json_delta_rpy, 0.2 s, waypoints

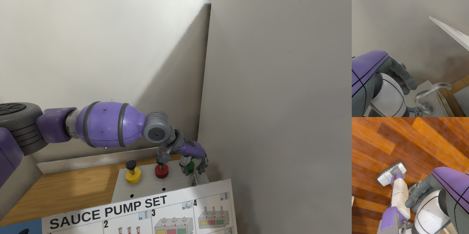R -29 -214 472, 75 43 -50, -60 12 -79, 30, tips 15 25 124, 21 69 125, 4 69 126, -12 70 122. L 471 14 977, 2 -3 -100, -43 90 -4, 30, tips 15 -24 124, 24 -69 126, 6 -69 125, -10 -40 65. Base. Camera 180 18 1331, 88 17 -45, 20 -98 0

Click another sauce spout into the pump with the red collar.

{"right": {"position": {"x": 0.0, "y": -0.1, "z": -0.2}, "thumb": {"thumb_x": -0.2, "thumb_y": -0.2, "thumb_z": 0.0}, "index": {"index_x": 0.0, "index_y": -0.1, "index_z": -0.3}, "ring": {"ring_x": 0.0, "ring_y": 0.3, "ring_z": 0.1}}, "left": {"position": {"x": -10.7, "y": 21.8, "z": 19.0}, "rotation": {"roll": 0.1, "pitch": 0.1, "yaw": 0.0}, "thumb": {"thumb_x": 0.1, "thumb_y": -0.1, "thumb_z": 0.0}, "index": {"index_x": 0.0, "index_y": 0.5, "index_z": 0.0}, "middle": {"middle_x": 0.0, "middle_y": -0.4, "middle_z": 0.2}, "ring": {"ring_x": 0.0, "ring_y": -0.1, "ring_z": 0.3}}}
